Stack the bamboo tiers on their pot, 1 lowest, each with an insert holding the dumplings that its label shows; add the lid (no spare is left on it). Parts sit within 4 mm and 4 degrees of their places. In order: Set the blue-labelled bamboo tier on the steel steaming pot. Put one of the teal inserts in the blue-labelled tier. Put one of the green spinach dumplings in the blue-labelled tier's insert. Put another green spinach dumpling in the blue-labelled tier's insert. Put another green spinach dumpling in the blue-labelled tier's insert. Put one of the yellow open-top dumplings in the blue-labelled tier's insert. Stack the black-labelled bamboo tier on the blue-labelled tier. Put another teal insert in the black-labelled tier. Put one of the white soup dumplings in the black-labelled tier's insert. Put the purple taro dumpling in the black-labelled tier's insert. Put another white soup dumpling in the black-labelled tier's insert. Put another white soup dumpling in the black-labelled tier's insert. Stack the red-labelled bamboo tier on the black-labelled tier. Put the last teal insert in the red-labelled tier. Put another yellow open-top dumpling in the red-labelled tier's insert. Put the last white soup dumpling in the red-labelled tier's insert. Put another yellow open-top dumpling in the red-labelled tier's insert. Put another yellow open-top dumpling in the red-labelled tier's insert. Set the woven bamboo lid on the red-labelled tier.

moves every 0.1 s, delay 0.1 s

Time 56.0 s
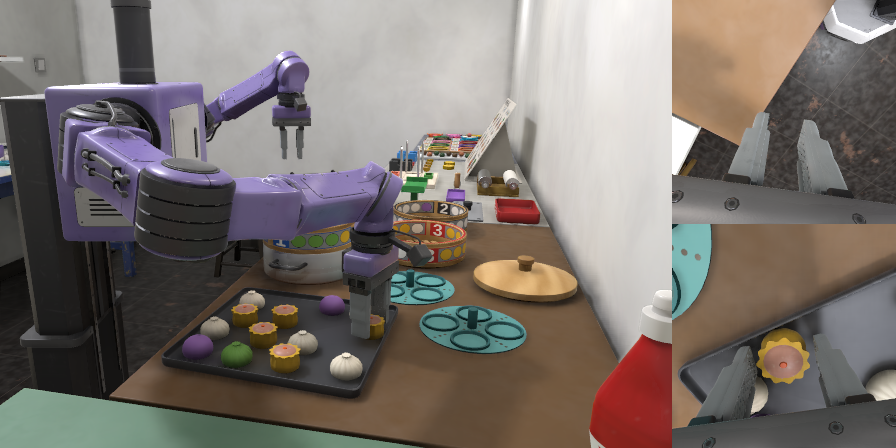C516 R515599452500600500448500415054e463534387 L472555609500600501401500484029e402536638

hold
hold
R500500500500500500497
hold
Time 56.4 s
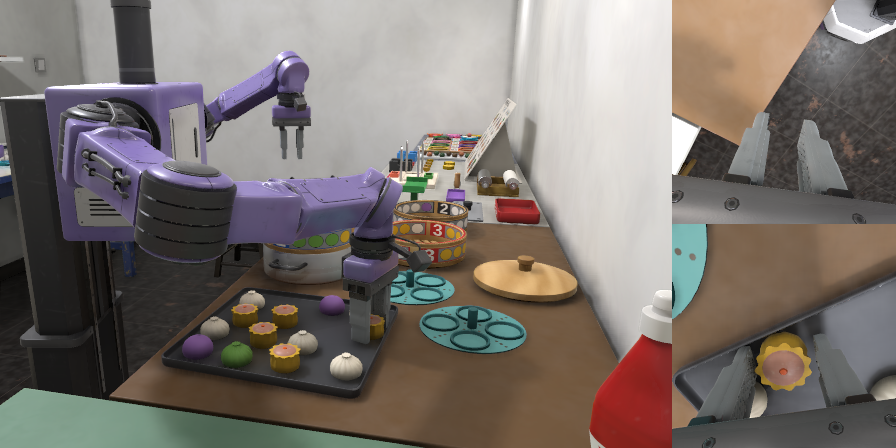C516 R515601452500600500448500415053e463534387 L472555609500600501401500484029e402536638

R500500500500500500497
hold
R500499500500500500497
hold
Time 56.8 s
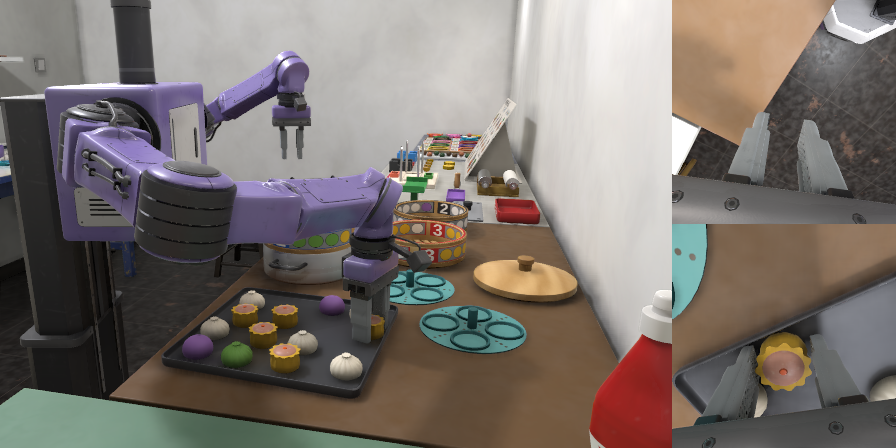C516 R515601452500600500448500415045e463534387 L472555609500600501401500484029e402536638

R500500500500500500497
hold
R500500500500500500497
hold
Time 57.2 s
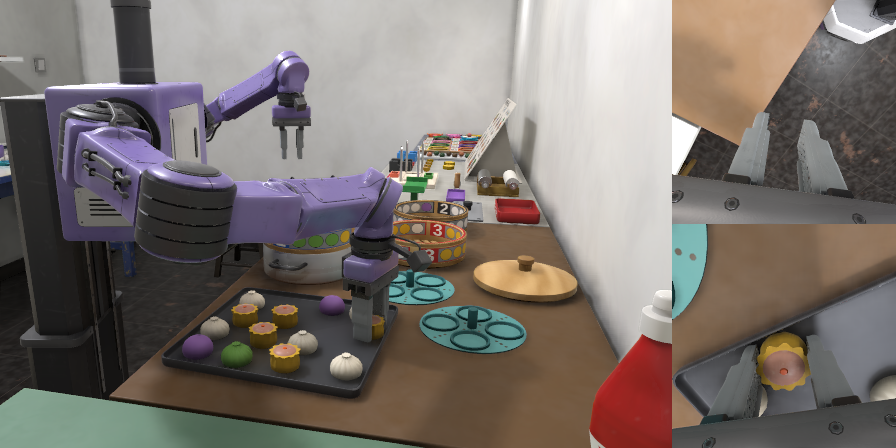C516 R515601452500600500448500415041e463534388 L472555609500600501401500484029e402536638

R500499500
R499494500
R499486500
R500471500500500500497e499491498
R499460502500500500496e500489499
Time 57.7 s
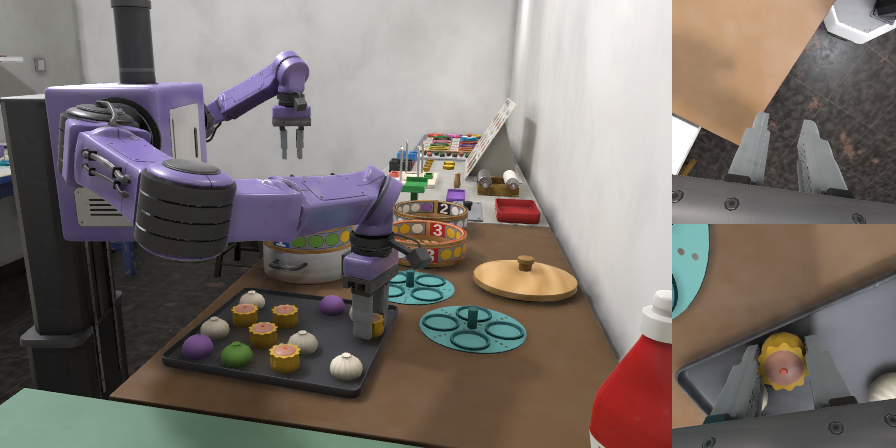C516 R515599452500600500448500415039e463533387 L472555609500600501401500484029e402536638

R495452509500498500500
R489452519500495500500
R483456532500491500500
R477462543500488500500
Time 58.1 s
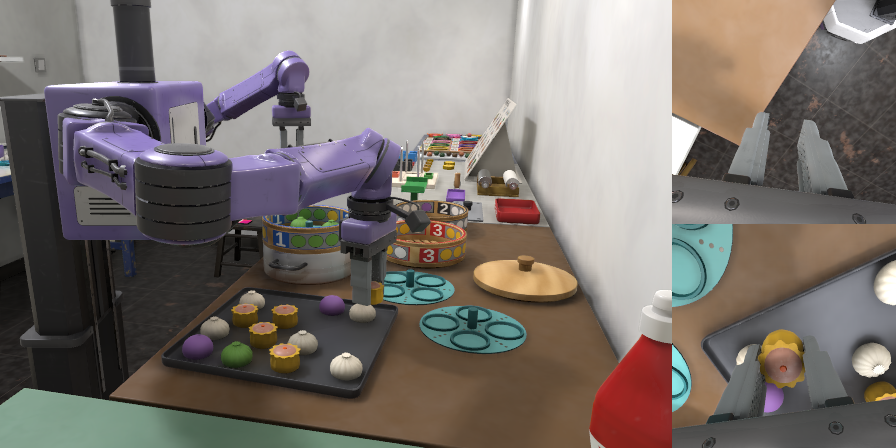C516 R513584455500600500449500414036e463529387 L472555609500600501401500484029e402536638

R473469551500486501500e525486524
R471474554500485501500
R469479555500484501500
R469482556500484500500
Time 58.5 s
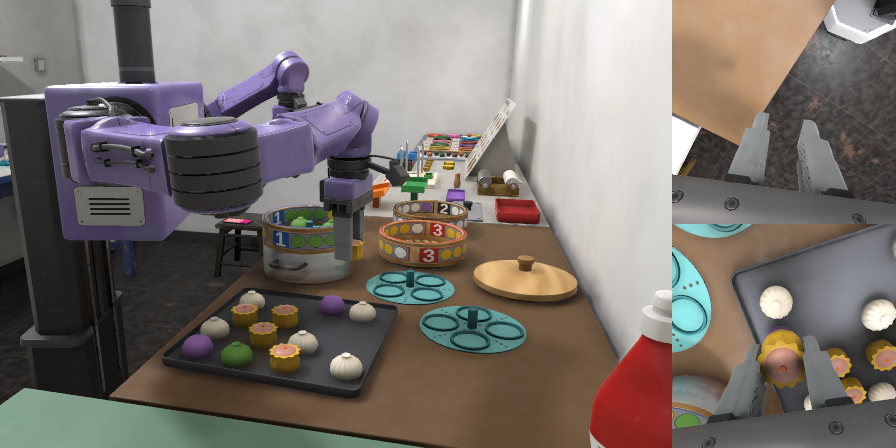C516 R505572471500600500463500407036e471523394 L472555609500600501401500484029e402536638

R468485557500483500500e528488541
R468488558500484500500e527489545
R468491558501484500500e525493550
R469493558501484500500e522492553
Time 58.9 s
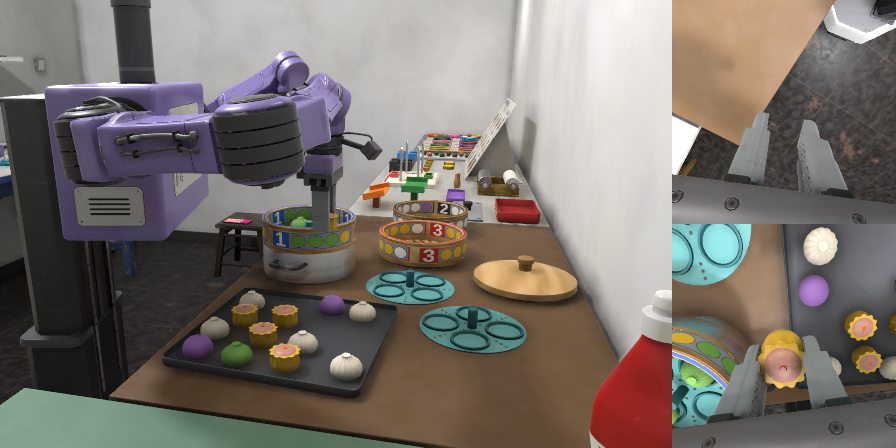C516 R494567490500600500482500402036e481518408 L472555609500600501401500484029e402536638

R469496558501483500500e519495556
R469498558501483500500e516498558
R469502555501484501500e512502557
R472504550501486501500e508505553
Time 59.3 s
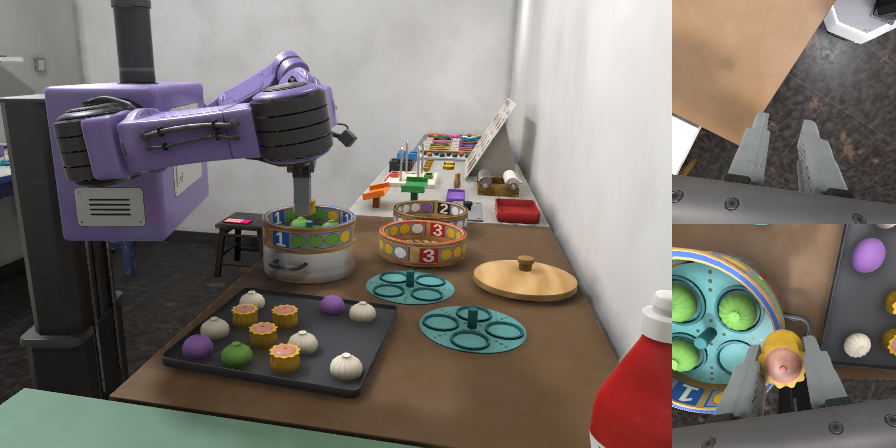C516 R484565510500600499502499400036e488515427 L472555609500600501401500484029e402536638

R479506539501490500500
R486506527501493500500
R493504514
hold
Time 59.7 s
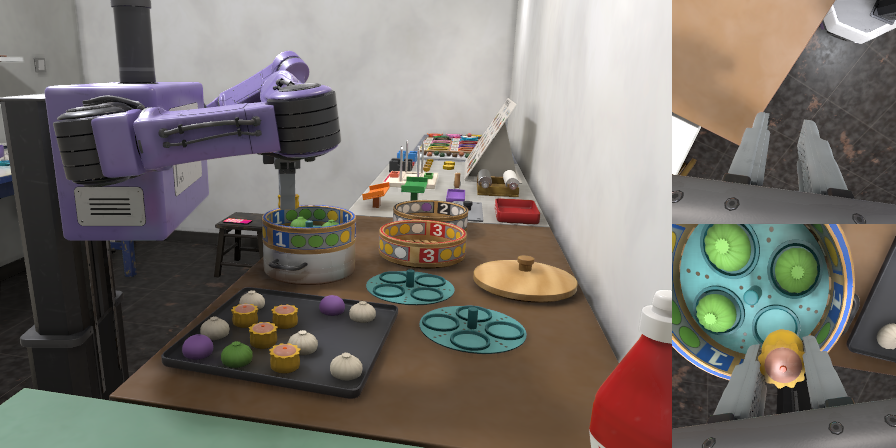C516 R476567525500600500516500401036e490516443 L472555609500600501401500484029e402536638

hold
hold
hold
R500510499
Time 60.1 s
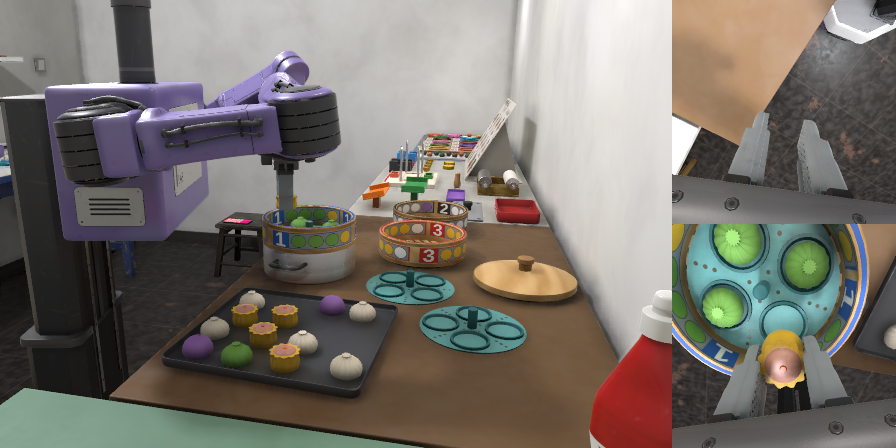C516 R475567527500600500517500401036e490517444 L472555609500600501401500484029e402536638

R499521499500499499500
R499530499e502522499
R499531499
R500528499500500500500
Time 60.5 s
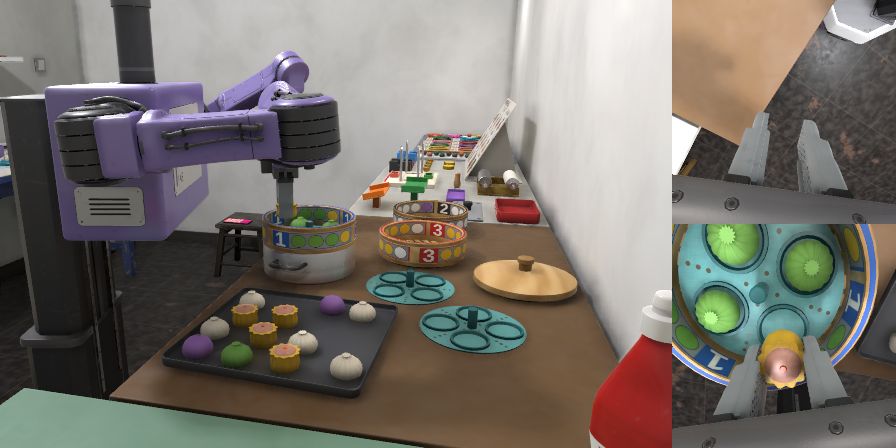C516 R475573526501600500517500402036e490520444 L472555609500600501401500484029e402536638

R500525499
R500518500
R500511500
R500506500
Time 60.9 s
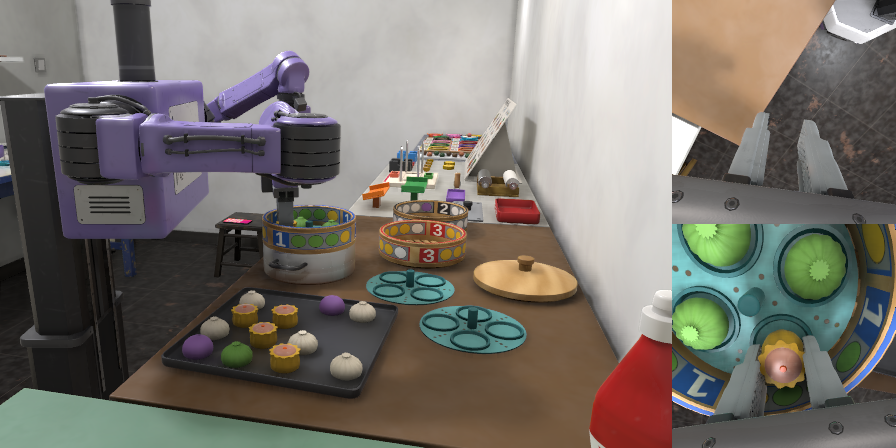C516 R475582526500600500517500402036e491526444 L472555609500600501401500484029e402536638

R500503500500500500515
hold
hold
hold
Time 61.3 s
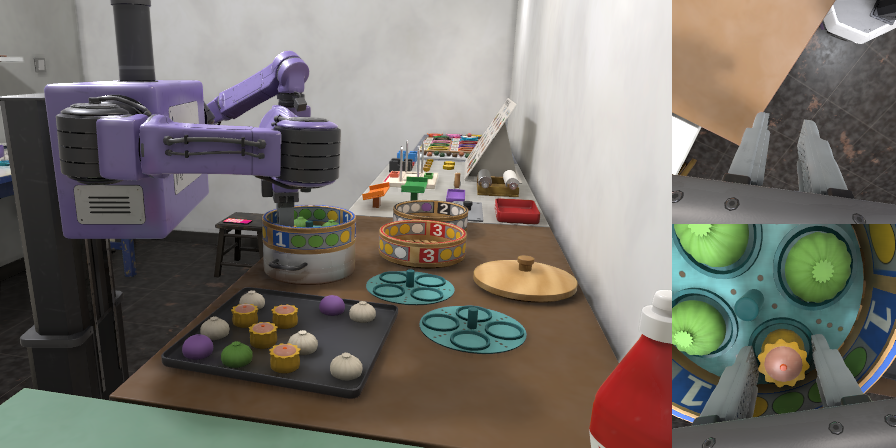C516 R475583526500600500518500402051e490527444 L472555609500600501401500484029e402536638

R500498500 L501500499499499500503
R500492500 L506502498
R500483499e500492499 L513505497500497500500
R500468498e500481498 L526510495500495500500e523492505
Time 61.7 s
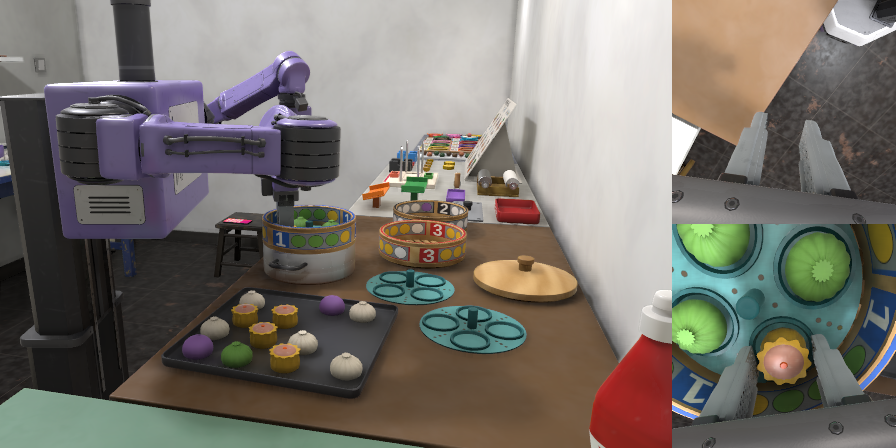C516 R475582526500600500517500402051e490527444 L473555608500600500401500483032e402536638

R500454493e499472493 L538515493500492500500
R500444483500501500500e497462483 L549518490500490500500
R500443470e494461471 L555521489500488500500
R499449456500502500500e490465458 L559522487500487499500
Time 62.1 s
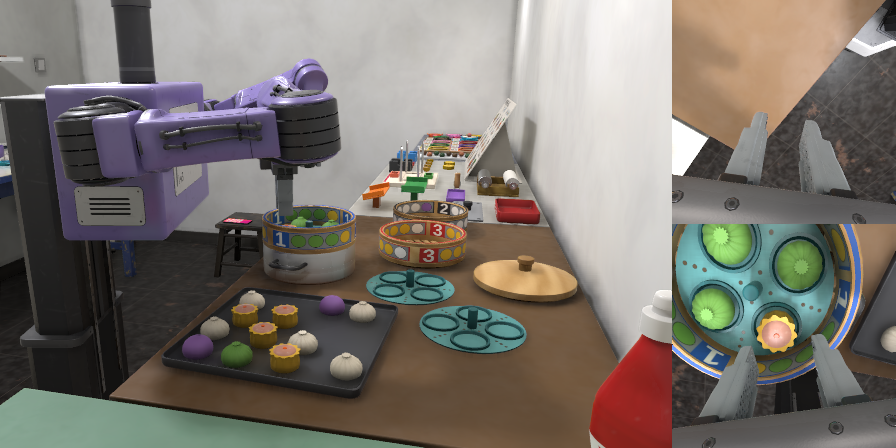C516 R475567523501600500517500401051e490518442 L486560606499600500403499474032e412532640

R499457445500502501500e486473446 L560522487500487499500
R499466437499503501500e481480438 L560522487500487499500
R499473433499503501500e476488435 L560523487500487499500
R499480431499503500500 L561523487500487498500
